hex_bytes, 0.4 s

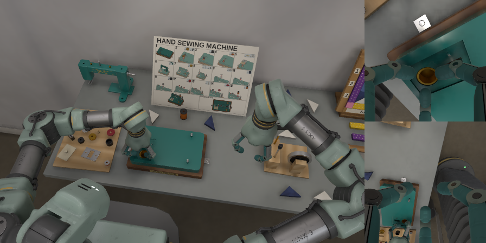R 211 757 419, 0 100 0, -48 0 -88, 41, tips 0 -29 147, 25 15 146, -25 15 146. L -147 988 532, -1 100 0, 13 0 99, 33, tips 0 24 133, 21 -12 133, -22 -12 133. Base. Camera 1047, 1 83 56, 100 -1 0

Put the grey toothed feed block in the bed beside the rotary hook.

7FC8027FF800800800B4A800800800800800800800800800C1E8D578C8078024B6D588007DB7DD7B08337D885782D7D8800800800
